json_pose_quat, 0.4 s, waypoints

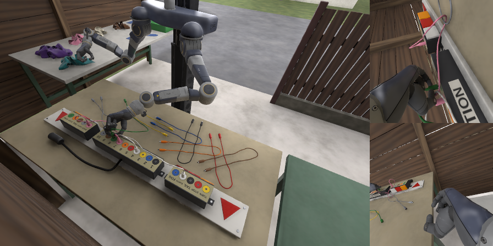R 399 -430 921, 7 82 -57, 100 -9 0, 11, tips 18 28 107, 18 66 108, 6 44 74, -9 40 66, -21 39 59. L 664 244 876, 77 45 -44, -52 85 -5, 1, tips 16 -35 106, 18 -57 108, 7 -45 63, -10 -43 56, -22 -42 51. Base. Camera 861 804 1482, -57 -43 -70, -65 76 6
{"right": {"position": [0.399, -0.430, 0.921], "rotation": [0.312, -0.654, -0.598, -0.342], "gripper": 0.011, "thumb": [0.018, 0.028, 0.107], "index": [0.018, 0.066, 0.108], "middle": [0.006, 0.044, 0.074], "ring": [-0.009, 0.040, 0.066], "little": [-0.021, 0.039, 0.059]}, "left": {"position": [0.664, 0.244, 0.876], "rotation": [0.513, -0.244, 0.814, 0.123], "gripper": 0.001, "thumb": [0.016, -0.035, 0.106], "index": [0.018, -0.057, 0.108], "middle": [0.007, -0.045, 0.063], "ring": [-0.010, -0.043, 0.056], "little": [-0.022, -0.042, 0.051]}, "base": [0.000, 0.000, 0.000]}

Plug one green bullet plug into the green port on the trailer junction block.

{"right": {"position": [0.400, -0.430, 0.921], "rotation": [0.312, -0.654, -0.600, -0.339], "gripper": 0.012, "middle": [0.006, 0.043, 0.074], "ring": [-0.010, 0.040, 0.066]}, "left": {"position": [0.662, 0.244, 0.867], "rotation": [0.429, -0.253, 0.861, 0.100], "thumb": [0.019, -0.046, 0.101], "index": [0.021, -0.046, 0.101], "little": [-0.021, -0.042, 0.051]}, "base": [0.000, -0.001, 0.000]}
